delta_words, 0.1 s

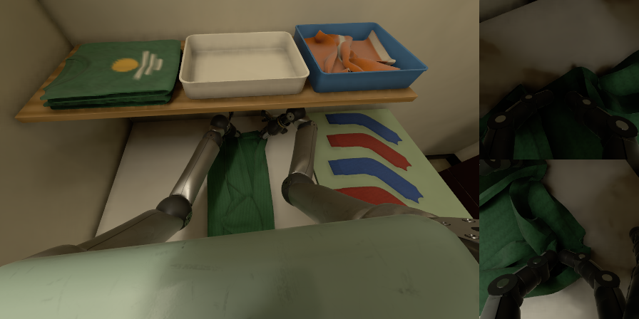R 116 673 561, -46 85 26, 39 -6 92, 0, tips 0 -10 146, 23 81 144, 0 7 148, -23 89 140. L -46 687 575, 13 85 51, 93 7 -37, 11, tips 0 15 145, 23 -102 129, 0 -14 147, -23 -102 130. Base. Head -6 59. Camera 1457, 0 86 52, 100 0 0

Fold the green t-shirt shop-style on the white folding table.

R right 2 up 10 away 2 cw 4 open 1t500534477i500498501m500452459r500501500 L down 1 tipaway 0 open 2t500502501i500500500m500500500r500499499 B500500500
